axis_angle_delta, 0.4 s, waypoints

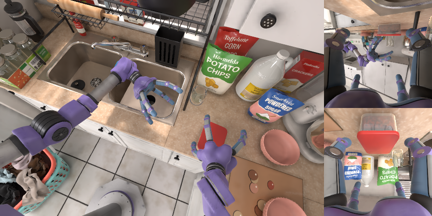R 630 -401 1061, 79 0 -62, 44 71 55, 192, tips 0 -106 179, 106 0 179, 0 106 179, -106 0 179. L 672 -131 1056, -33 -92 -19, 71 -11 -69, 195, tips 0 110 179, 110 0 179, 0 -110 179, -110 0 179. Camera 372 -249 1714, 40 17 -90, 43 -90 2

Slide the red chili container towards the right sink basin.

right position: 1.0 0.0 -3.3; rotation: 0.02 -1.00 0.02 11.1; gripper: 16.1; thumb: 0.0 1.4 0.0; index: -1.9 0.0 0.0; middle: 0.0 -1.9 0.0; ring: 1.9 0.0 0.0
left position: 0.0 0.0 0.0; thumb: 0.0 0.0 0.0; index: 0.0 0.0 0.0; middle: 0.0 0.0 0.0; ring: 0.0 0.0 0.0
